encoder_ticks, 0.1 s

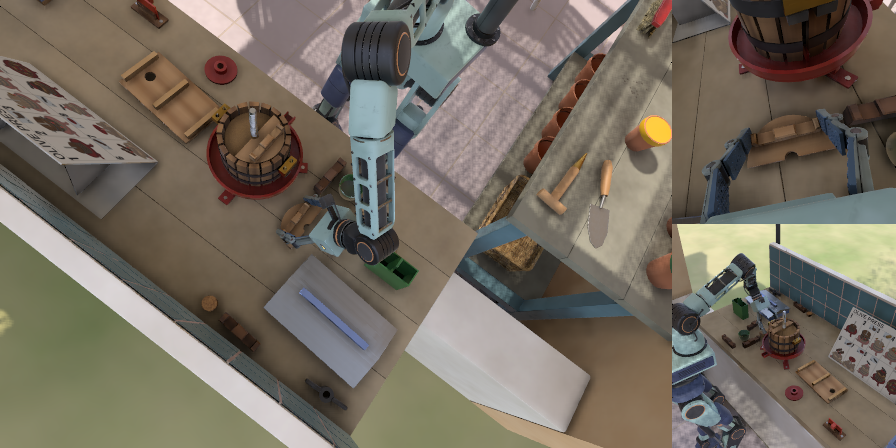R joints -11 69 31 82 111 -79 156, 533 113 38, 7 -65 -76, -99 -11 0, 99. Torso joints 393. Base. Camera 774 256 1019, -29 -6 -96, -67 73 16
1920,2830,2405,2978,3314,1153,3825,99,393,0,0,2048

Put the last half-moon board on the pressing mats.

1926,2822,2413,2984,3314,1147,3823,88,393,0,0,2048
